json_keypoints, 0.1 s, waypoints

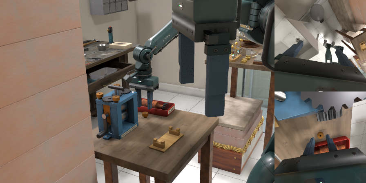R 424 -426 57, 0 0 -100, 77 -64 0, 38. L 455 382 414, 0 0 -100, 0 -100 0, 110. Base. Camera 577 769 561, -10 -93 -35, -99 12 -4
{"right": {"points": [423.6, -425.9, 176.8, 401.7, -407.8, 56.6, 446.3, -444.5, 56.9]}, "left": {"points": [454.7, 382.0, 534.3, 454.8, 317.1, 414.2, 454.7, 447.1, 414.3]}, "base": [0.0, 0.0, 0.000]}

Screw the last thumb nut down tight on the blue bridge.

{"right": {"points": [423.6, -426.0, 158.7, 401.7, -407.8, 38.6, 446.3, -444.5, 38.8]}, "left": {"points": [454.7, 382.0, 534.2, 454.8, 317.0, 414.2, 454.7, 447.0, 414.3]}, "base": [-0.4, -0.1, 0.000]}
